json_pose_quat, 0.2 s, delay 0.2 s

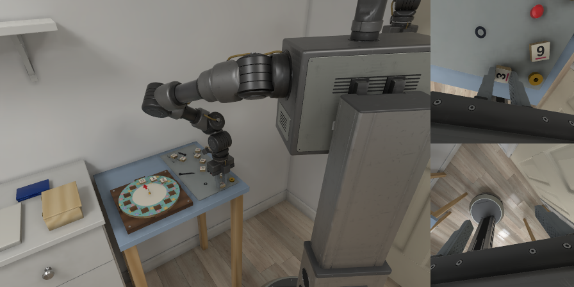R 454 -358 487, 0 0 -100, 0 -100 0, 110. L 288 352 26, 0 0 -100, 56 -83 0, 25. Camera -621 376 755, 86 -1 -50, -3 -100 -4
{"right": {"position": [0.454, -0.358, 0.487], "rotation": [0.000, 1.000, 0.000, 0.000], "gripper": 0.110}, "left": {"position": [0.288, 0.352, 0.026], "rotation": [0.001, -0.956, -0.293, 0.001], "gripper": 0.025}}

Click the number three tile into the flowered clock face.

{"left": {"position": [0.288, 0.373, 0.074], "rotation": [0.000, -0.976, -0.218, 0.000], "gripper": 0.000}}
